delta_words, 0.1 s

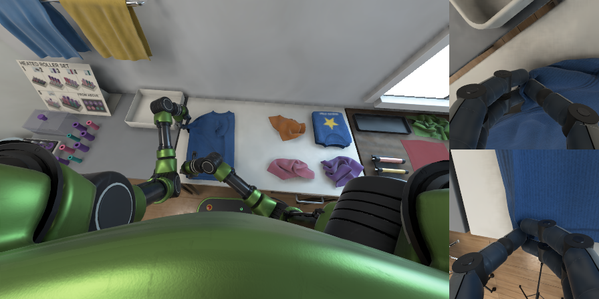R -189 774 204, -32 95 2, 95 32 -1, 0, tips 0 -6 146, 12 5 147, -12 3 146. L -235 756 493, -3 100 0, 71 3 71, 0, tips 0 8 146, 12 -4 147, -12 -4 147. Base. Head 3 66. Camera 1600, 0 91 41, 100 0 0

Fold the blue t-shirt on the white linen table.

R right 7 up 8 tipleft 6t500527484i500480489m500483491 L right 15 up 14 tipaway 0 open 1t500474485i500521489m500521488
